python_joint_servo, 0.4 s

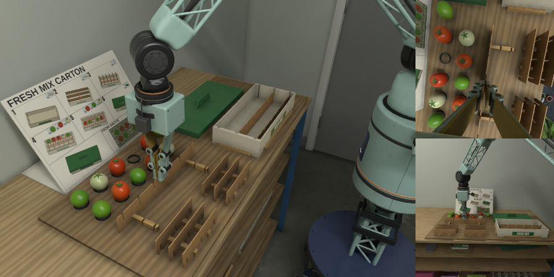R joints -47 46 91 -2 42 139, 615 623 80, 2 0 -100, -100 0 -2, 2. Torso joints 147. Base. Camera 161 1184 695, 39 -72 -58, -88 -48 1
arm.servo_j([-0.824, 0.803, 1.595, -0.027, 0.730, 2.418])
arm.gripper.move(0.002)
torso.move(0.147)
base.move(0.000, 0.000, 0.000)

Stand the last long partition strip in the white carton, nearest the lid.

arm.servo_j([-0.820, 0.752, 1.587, -0.024, 0.791, 2.411])
arm.gripper.move(0.000)
